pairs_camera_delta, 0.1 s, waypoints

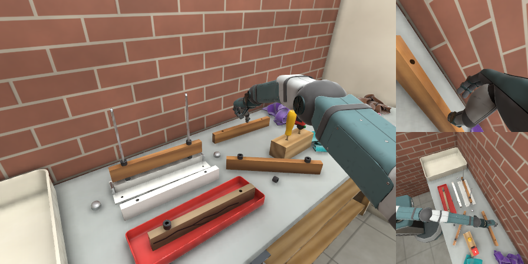R 214 -73 1027, 29 60 75, -49 -58 65, 44, tips 15 17 124, 24 76 125, 6 76 125. Base. Camera 527, -3 -88 -48

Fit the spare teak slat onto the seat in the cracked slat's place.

position x=+2 y=+28 z=+15 grip=-9 thumb thumb_x=+0 thumb_y=+4 thumb_z=+0 index index_x=+0 index_y=-5 index_z=+0 middle middle_x=+0 middle_y=-4 middle_z=+0 | base forward=+0 left=+0 turn_left=+0.0
